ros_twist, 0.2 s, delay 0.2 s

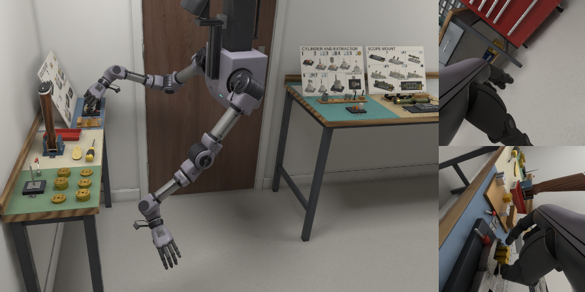R 612 -474 821, 63 -12 -77, 34 93 14, 18, tips 13 24 124, 23 70 126, 5 44 63, -12 43 56, -28 40 51. L 449 371 451, -22 27 -94, -7 -96 -26, 96, tips 15 12 123, 26 -105 124, 5 -106 125, -16 -106 122, -40 -102 103. Base. Camera 801 1539 1655, -39 -79 -47, -91 41 6

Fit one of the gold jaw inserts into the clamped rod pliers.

right_twist: {linear: {x: 0.007, y: 0.063, z: 0.088}, angular: {x: -0.02, y: -0.07, z: -0.04}}
right_gripper: {position: 0.024}
right_thumb: {thumb_x: 0.006, thumb_y: -0.003, thumb_z: -0.003}
right_index: {index_x: 0.000, index_y: 0.000, index_z: 0.000}
right_middle: {middle_x: 0.000, middle_y: 0.000, middle_z: 0.000}
right_ring: {ring_x: 0.000, ring_y: 0.000, ring_z: 0.000}
right_little: {little_x: 0.000, little_y: 0.000, little_z: 0.000}
left_twist: {linear: {x: 0.000, y: 0.000, z: 0.000}, angular: {x: 0.00, y: 0.00, z: 0.00}}
left_gripper: {position: 0.096}
left_thumb: {thumb_x: 0.000, thumb_y: 0.000, thumb_z: 0.000}
left_index: {index_x: 0.000, index_y: 0.000, index_z: 0.000}
left_middle: {middle_x: 0.000, middle_y: 0.000, middle_z: 0.000}
left_ring: {ring_x: 0.000, ring_y: 0.000, ring_z: 0.000}
left_little: {little_x: 0.000, little_y: 0.000, little_z: 0.000}
cmd_vel: {linear: {x: 0.000, y: 0.000}, angular: {z: 0.00}}
